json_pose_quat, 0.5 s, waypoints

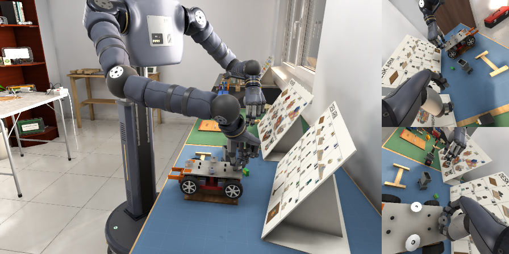R 599 -106 855, 0 0 -100, -7 100 0, 17, tips 15 32 123, 23 65 125, 6 63 124, -10 40 64, -21 40 57. L 449 169 895, 0 0 -100, -67 74 0, 37, tips 14 -20 125, 23 -73 125, 7 -73 125, -10 -40 66, -21 -39 59. Base. Camera 996 -686 1216, -68 66 -33, 70 72 0
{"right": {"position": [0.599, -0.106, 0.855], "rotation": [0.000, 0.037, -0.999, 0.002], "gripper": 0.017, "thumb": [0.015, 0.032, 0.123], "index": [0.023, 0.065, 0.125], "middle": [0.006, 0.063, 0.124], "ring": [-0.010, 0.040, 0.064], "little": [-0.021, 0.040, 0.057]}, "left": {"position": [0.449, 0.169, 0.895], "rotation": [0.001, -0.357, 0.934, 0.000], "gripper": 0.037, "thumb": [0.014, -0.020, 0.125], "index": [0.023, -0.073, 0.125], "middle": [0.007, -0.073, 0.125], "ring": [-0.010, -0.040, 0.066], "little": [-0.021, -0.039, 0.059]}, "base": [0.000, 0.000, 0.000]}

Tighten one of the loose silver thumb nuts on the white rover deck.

{"right": {"position": [0.597, -0.104, 0.855], "rotation": [0.002, -0.265, -0.964, 0.003], "gripper": 0.002, "thumb": [0.017, 0.046, 0.119], "index": [0.023, 0.055, 0.122], "middle": [0.006, 0.058, 0.122], "ring": [-0.010, 0.040, 0.058], "little": [-0.021, 0.041, 0.053]}, "left": {"thumb": [0.015, -0.020, 0.125], "little": [-0.021, -0.039, 0.060]}}
